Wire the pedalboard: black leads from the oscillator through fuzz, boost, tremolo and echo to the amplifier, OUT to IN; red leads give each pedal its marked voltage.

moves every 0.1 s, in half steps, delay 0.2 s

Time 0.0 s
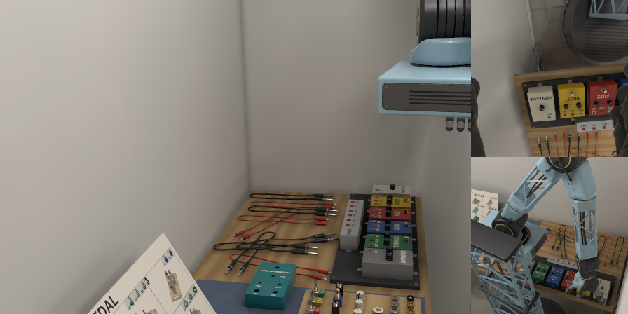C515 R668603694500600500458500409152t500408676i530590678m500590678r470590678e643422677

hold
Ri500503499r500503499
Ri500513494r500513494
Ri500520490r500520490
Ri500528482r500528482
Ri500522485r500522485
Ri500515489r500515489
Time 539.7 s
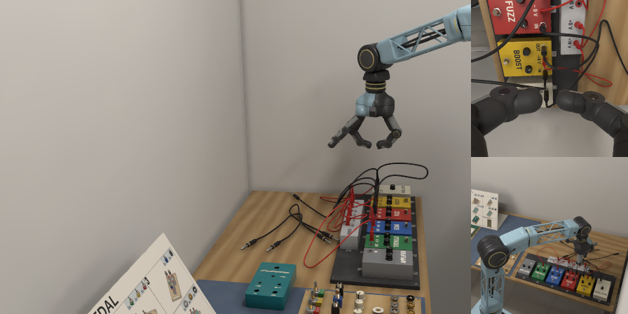C515 R600620689501600506406499535013t500480657i530624657m500517660r470624657e666525594

hold
R500500500
hold
hold
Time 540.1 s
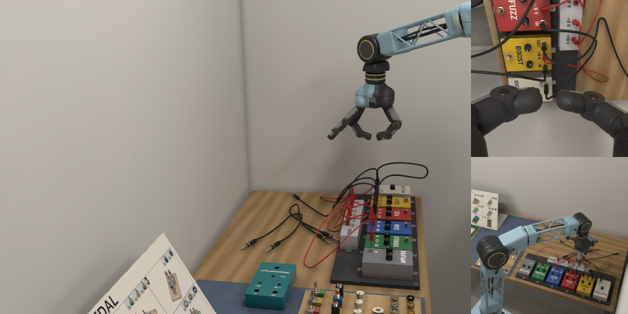C515 R600615689501600506406499535013t500480657i530624657m500517660r470624657e666525594

hold
R483504507499518503500t500503500m500497500
R464506517497538503500t500501500i500499501m500497499r500499500
R444510527495554504500i500500499m500499500r500500499
R434512534496566506500m500499500
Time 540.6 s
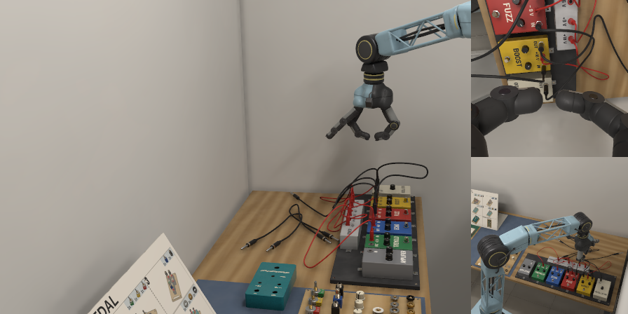C515 R598615690500600505410498543011t500481657i530624657m500516660r470624657e665525594

R430512535496572506500t500502500i500498502m500497499r500502498
R430512535497574508500t500499500i500501499m500500501r500505496
R430514535499574509500t500502499i500499501m500498499r500504496
R435516536499574509500t500501501i500501499m500501501r500505496
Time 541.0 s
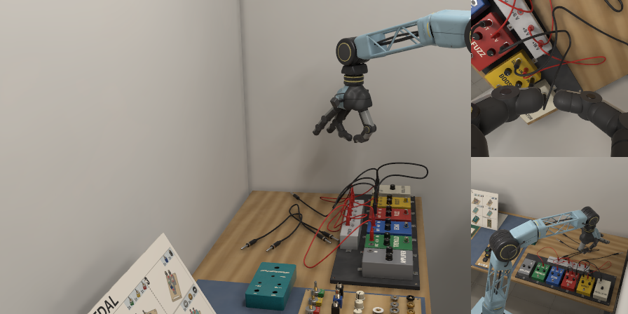C515 R584618698499600502442498582008t500482658i530624658m500513659r470619662e652531602

R440522538501572508500t500501500r500505496e440536516
R445526540502572510500e443536513
R449528539504572509500r500503497
R455532543506574508500
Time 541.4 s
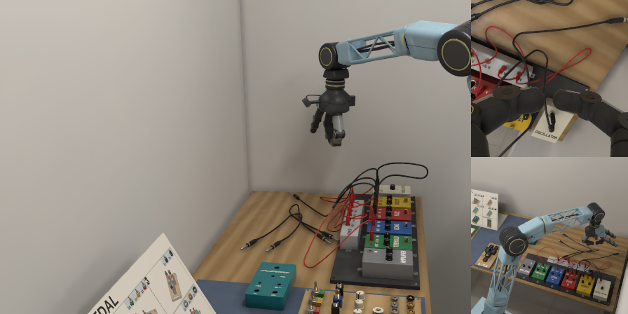C515 R570622706495600503495496600008t500483658i530624657m500514660r470623659e638540607

R457536544506574508500
R459536543505572507500
R460536545507572506500
R458540545508572503500
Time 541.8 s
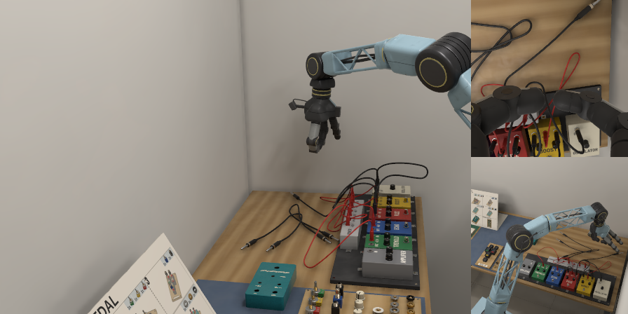C515 R560629716494599510550495587008t500483657i530625657m500514660r470625657e626548611

R458542545508572503500
R462550548508572503500
R469564550507564501500
R477578553507552501500
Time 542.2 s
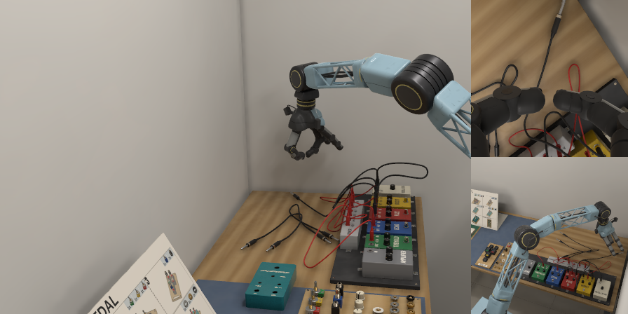C515 R551638726500599516588493547008t500483657i530625657m500514660r470625657e613562615

R489588552505536502500
R499590544504522500500
R503588533503512501500
R501582519503506501500
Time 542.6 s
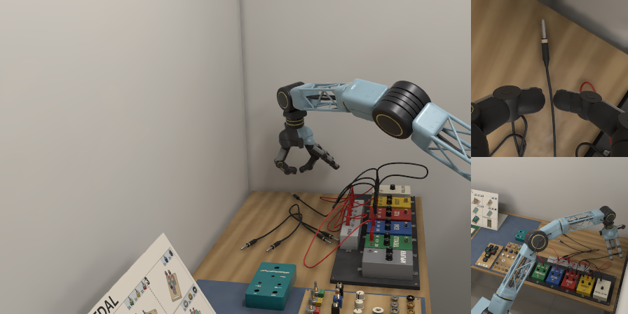C515 R547655737506598519599491513008t500483657i530625657m500514660r470625657e603579624

R501562508e485524500
R501546502e488518496
R500522500e493508499
R500506500
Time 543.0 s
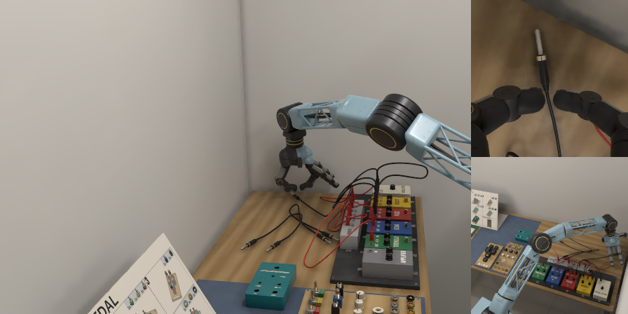C515 R547672741507598520599491509008t500483657i530625657m500514660r470625657e599588628

hold
hold
hold
R499502503
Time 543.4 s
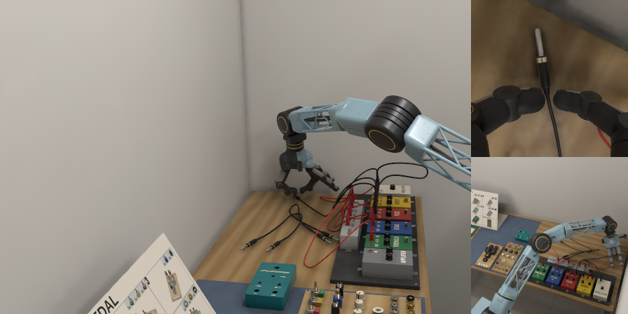C515 R547673741507598520599491509008t500483657i530625657m500514660r470625657e598589627

R497508503498500501500
R497512503
R497510503
R498510501
R500510500
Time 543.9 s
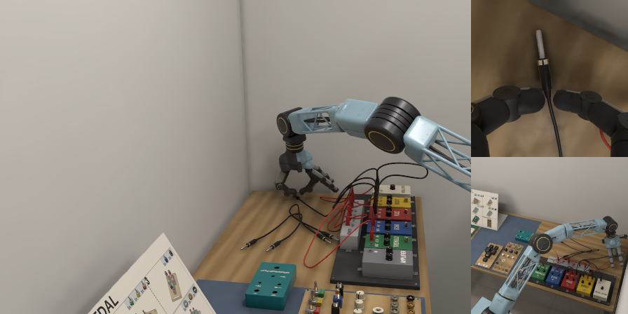C515 R547675742507598519599492509008t500483657i530625657m500514660r470625657e598590629

R500510500
R500510500
R500510500
R500510500
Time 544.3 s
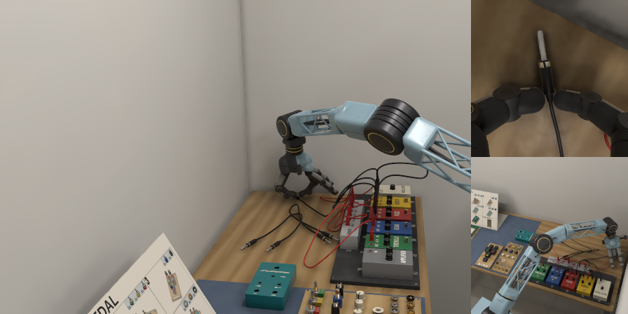C515 R547677742507598519599492509008t500483657i530625657m500514660r470625657e598591629

R500512500
hold
R500500500t500500501
hold
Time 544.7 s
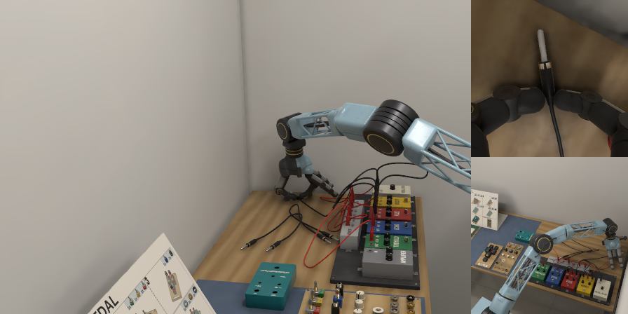C515 R547679742506598520599492509008t500483657i530625657m500515660r470625657e598592629

hold
Rt500500501
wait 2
R501498502t500500501
R501496502m500498499
Rt500503498i500497503m500495497r500497503
Ri500494505m500494497r500493506
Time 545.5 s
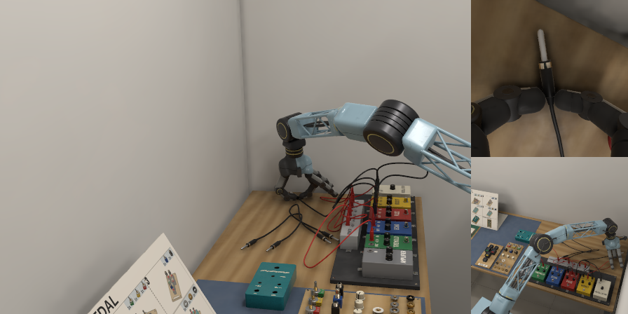C515 R547679742506598519599492509008t500483658i530625657m500515660r470625657e598592629

Rt500504498i500493506
Ri500492506m500495498r500493505
Rt500504498i500492506m500494497r500492506
R500498500t500504498i500492506m500493497r500492506
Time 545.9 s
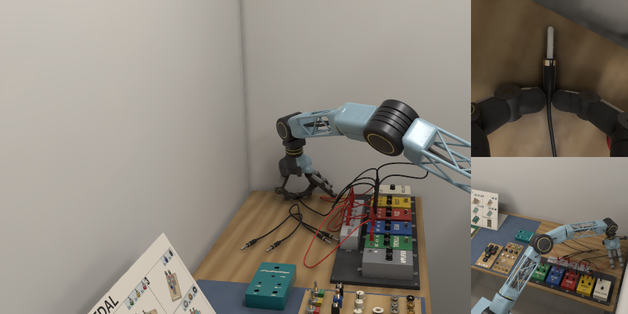C515 R547679742507598519599492509005t500484658i530620661m500513659r470619662e598592629

R500492500t500505497i500492505m500492496r500492505
R502484499i500492505m500491496r500492505
R502474499t500506497i500492505m500491495r500492505
R500468500i500492505r500492505
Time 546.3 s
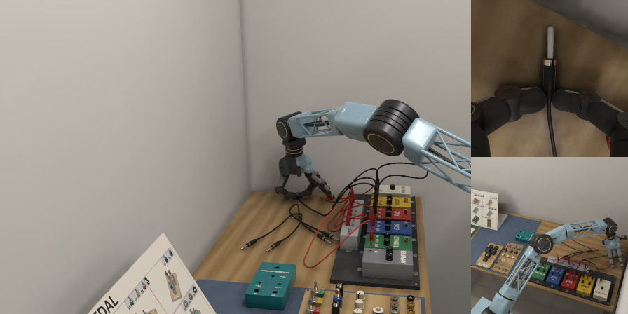C515 R547678742507598519599492509005t500484658i530611668m500513660r470610668e598592629

R500476500i500492505r500492504
R500492500
hold
Ri500499500r500496502
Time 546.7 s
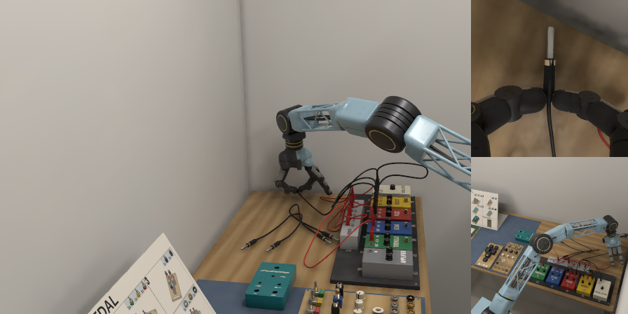C515 R547672742506598520599492509005t500484658i530601674m500513660r470601674e599589629

R500502500
R500514500
R500528500i500498501
R500530500
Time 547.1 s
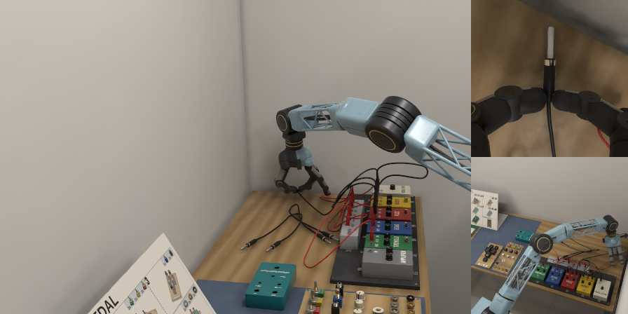C515 R547672742507598519599492509005t500484658i530598675m500513660r470596676e599590629

R500520500t500505497m500493496
R502512499t500502499i500501500m500497499
Rt500499500i500502499m500501500
R503510501
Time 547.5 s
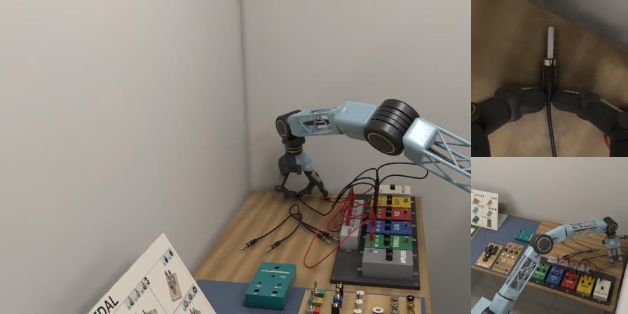C515 R547677742507598519599491509005t500484658i530596676m500513660r470596676e598592630

Rt500498500
Rt500499500m500501500
hold
hold
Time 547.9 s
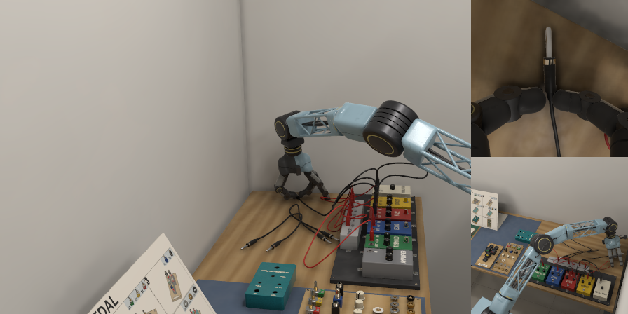C515 R547677742509598519599489509006t500484658i530598675m500513660r470596676e598593630

Rr500498501
hold
hold
R502504506500498500500r500498501
R503502507498496496500r500497501
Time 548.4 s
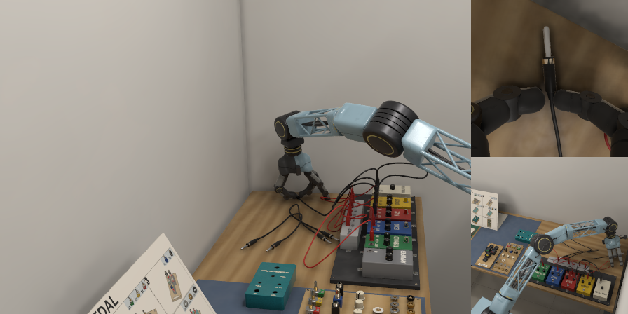C515 R547677742509598519599489509007t500483658i530598675m500514660r470596676e598593630

R503504507499496498500r500498501
R502502504
hold
hold
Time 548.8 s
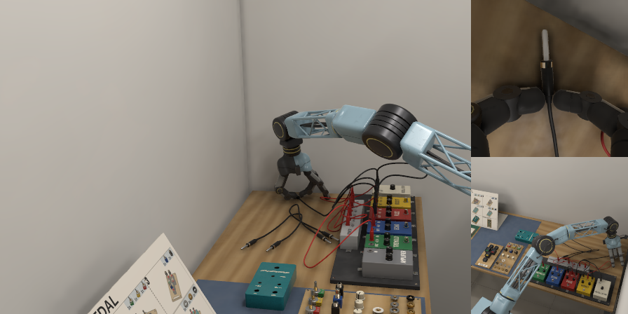C515 R547678743512598519598486511007t500483658i530598675m500514660r470594676e598595632

R501502502502500499500
R501502502503500497500t500502500i500527482m500499500r500529481
R500502500503500497500t500505500m500495500
Rr500525483
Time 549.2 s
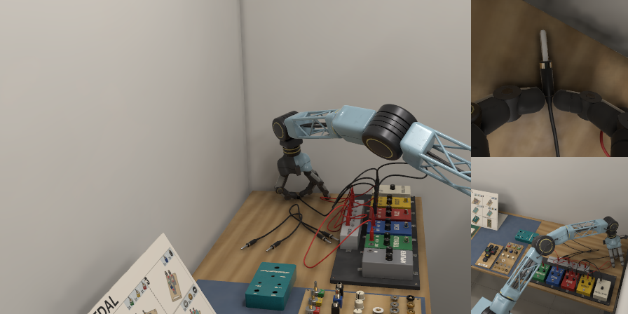C515 R547678743513597519598485511007t500483658i530599675m500514660r470595676e597595632

R500500500t500500499m500499499
Rt500502497i500499501m500495496r500500501
Rt500504496i500494505m500491494r500492506
Rt500505497i500493506r500493506
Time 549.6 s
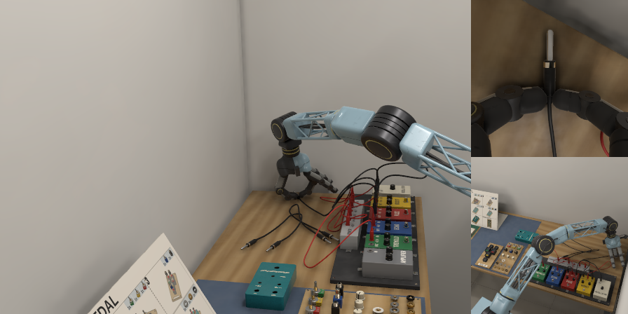C515 R547678743514597520598484511005t500485658i530624657m500513661r470624658e597596631

Rt500506497i500492506m500490495r500490508
Ri500492506r500495504
Ri500492506r500496503
R500498500i500492505r500497502
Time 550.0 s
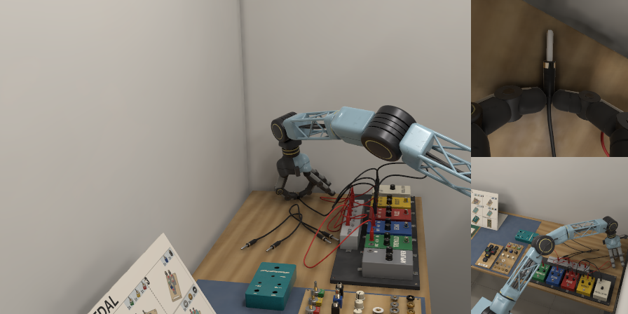C515 R547678743514597520598484511005t500484658i530616664m500513660r470613667e597596631

R500492500i500492505r500497502
R501486497i500493504
R501474493i500492504
R501466491
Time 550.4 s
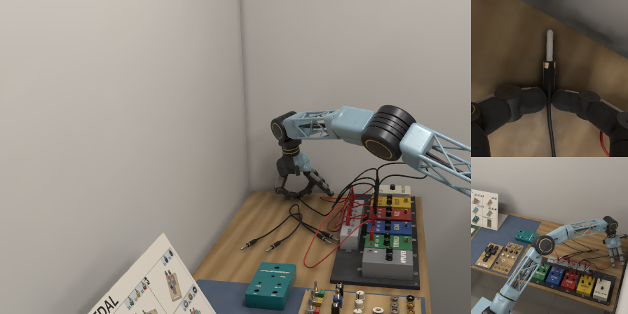C515 R547677743514597520598484511005t500484658i530606671m500513660r470609670e597596631

R502476495i500494503r500499501
R502492499i500494503
hold
hold
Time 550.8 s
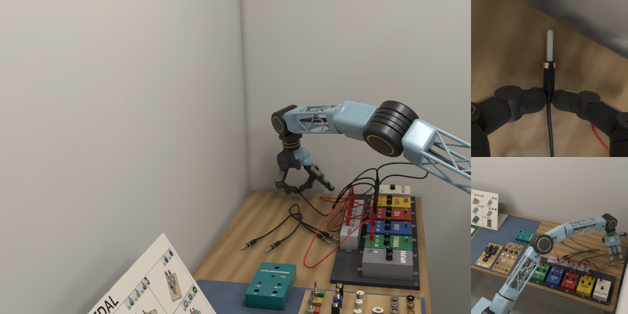C515 R548672742514597520598484511005t500484658i530599674m500513660r470608670e597592629

R498488479496492502500
R493476457491482504500
R491464441489468505500
R487468438488458503500
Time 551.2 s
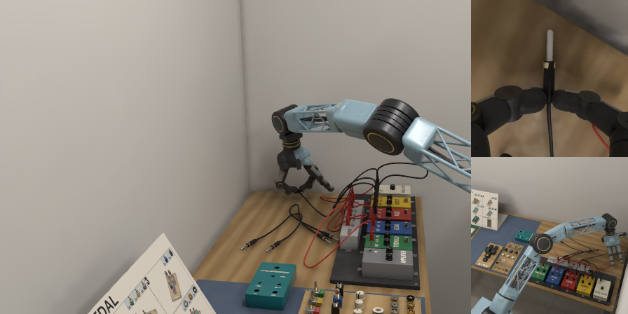C515 R547671739512597519598485515005t500484658i530595676m500513660r470606672e598591628

R489476448490452502500
R490484461491448499500
R492492471491448499500
R491494473493448499500
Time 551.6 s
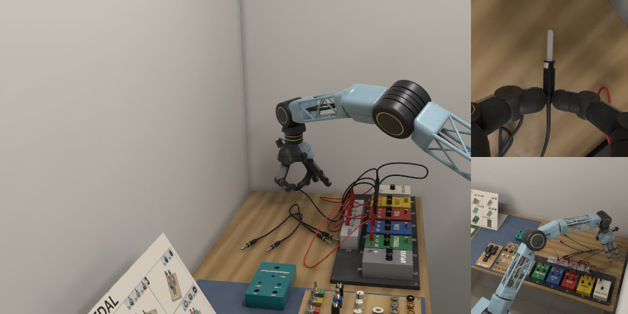C515 R544665727504599514588490547005t500484658i530595676m500513660r470606672e602578621

R493494477495448498500
R493494477497448497500
R493496479497448497500e512484497
R491494478497448497500e510486498
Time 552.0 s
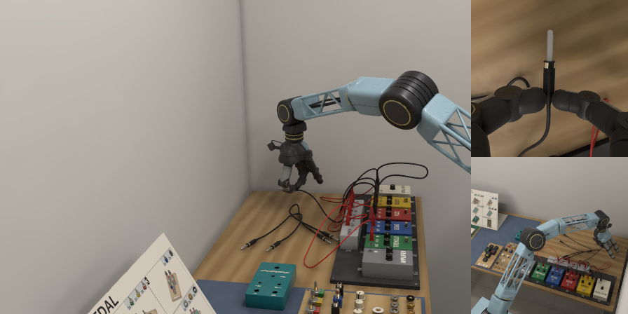C515 R542663721500599511562491578005t500484658i530595676m500513660r470606672e606572621

R491496478497446497500e513486501
R491496478497446497500e513486501
R490494476497448499500
R489496479499448498500
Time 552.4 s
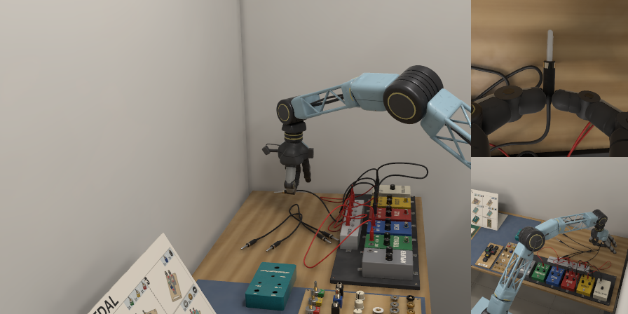C515 R541663716498600508525493597005t500484658i530595676m500513660r470606672e609569620

R492496480499448498500
R489496479499448498500
R490494476499446498500
R490496476498446496500
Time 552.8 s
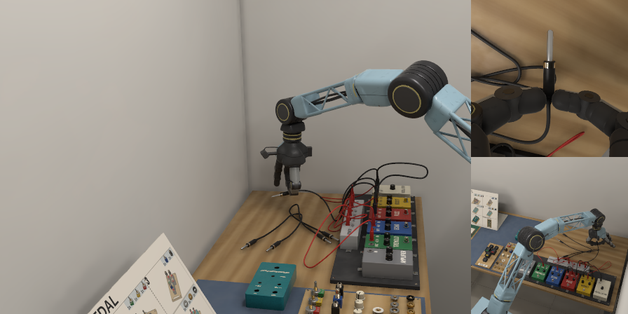C515 R538662711497600506485493599005t500484658i530595676m500513660r470606672e612566621

R493496477498448496500
R492494475499448498500
R494494474502448499500
R493496473502446499500
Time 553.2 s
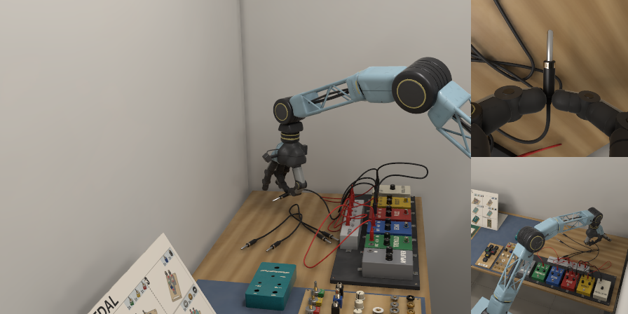C515 R536661706496600504446495584005t500484658i530595676m500513660r470606672e614563621

R495496472499446498500
R497494473499448498500
R497494473500448500500
R497494471500446500500
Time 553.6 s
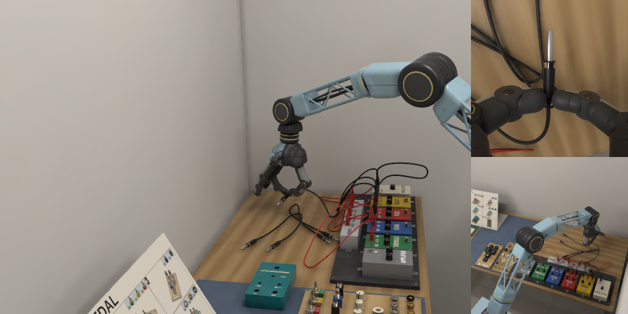C515 R535660700495600503417495556005t500484658i530595676m500513660r470606672e617560621

R500494470500446500500
R502494469500448500500
R502494469501448497500
R500494468501448497500
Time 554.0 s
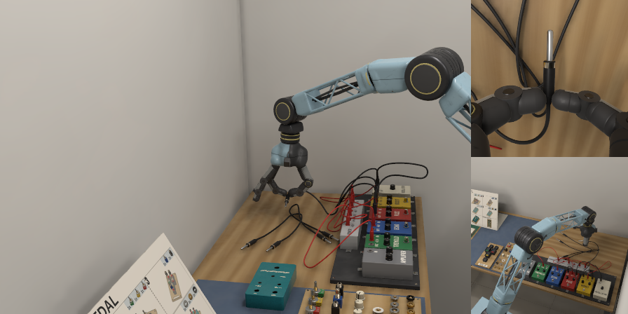C515 R534658693494600501402494518005t500484658i530595676m500513660r470606672e622556621

R501494467500446500500
R506496467502446499500
R509496470504448500500
R510496466505448502500
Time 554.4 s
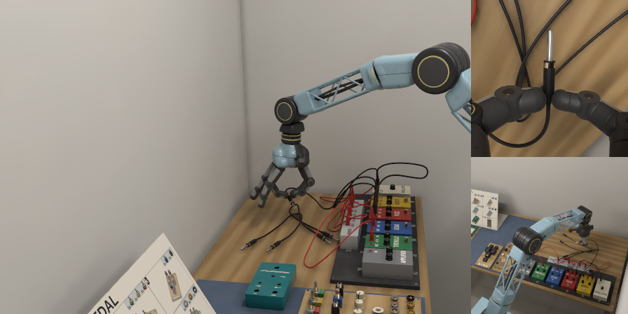C515 R535657686495600499403495477005t500484658i530595676m500512660r470606672e625553620

R517498467509448505500e532470478
R519500468512450508500
R526500468513452510500
R533502471514454514500
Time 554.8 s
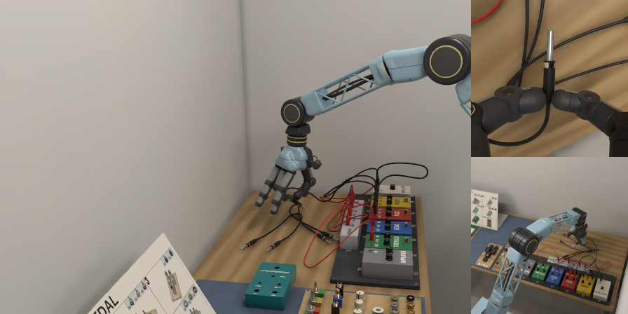C515 R538657679491600503420494440005t500484658i530595676m500512660r470606672e631547617

R539506469515454520500
R543506469516456522500
R543506473514460522500
R539508475509464522500e565470490
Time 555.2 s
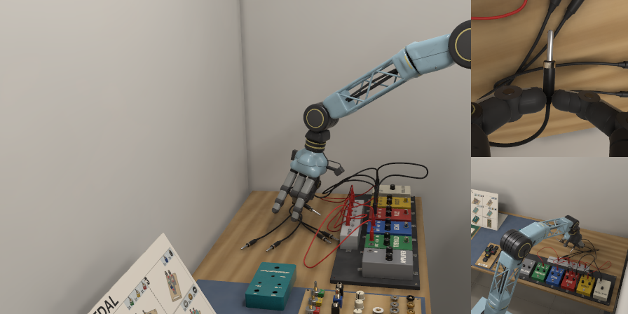C515 R545658672477597508447495416005t500484658i530595676m500512660r470606672e644538613

R543514478506470519500e552478494
R546524481505480513500e538484493
R542524487502488506500e524490490
R531510491e512494488
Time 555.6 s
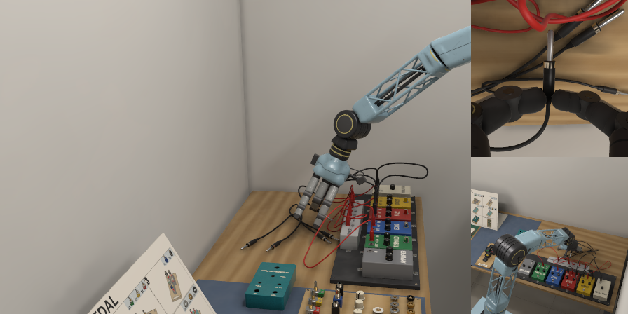C515 R554661667460592507470495405005t500484658i530595676m500512660r470606672e658531610

R522500495e511494489
R516494498e509494490
R516492498
R516492496
